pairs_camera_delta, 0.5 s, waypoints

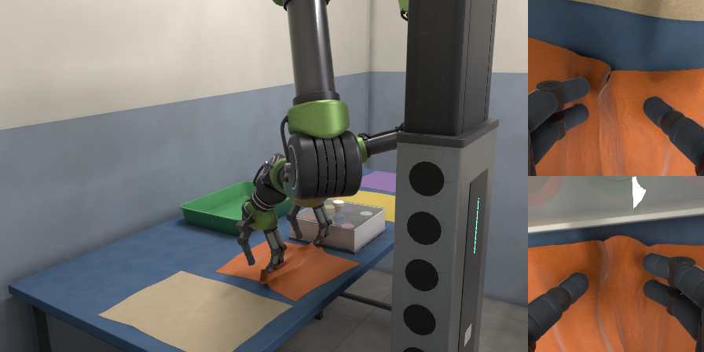R 119 158 1369, 4 97 25, 80 11 -58, 42, tips 0 -30 145, 12 29 147, -12 29 147. L -6 204 1220, 4 97 25, -80 -12 58, 42, tips 0 30 146, 12 -29 147, -12 -29 147. Base. Camera 555, -3 -97 -26

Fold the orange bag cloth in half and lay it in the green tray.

R: position x=+59 y=-1 z=-66 rotation rx=+0.3 ry=-0.6 rz=+0.2 grip=+1 thumb thumb_x=+0 thumb_y=+0 thumb_z=+0 index index_x=+0 index_y=+0 index_z=+0 middle middle_x=+0 middle_y=+0 middle_z=+0 | L: position x=+55 y=-7 z=-54 rotation rx=+0.3 ry=-0.1 rz=+0.5 grip=+1 thumb thumb_x=+0 thumb_y=+0 thumb_z=+0 index index_x=+0 index_y=-1 index_z=+0 middle middle_x=+0 middle_y=+0 middle_z=+0 | base forward=+0 left=+0 turn_left=+0.0
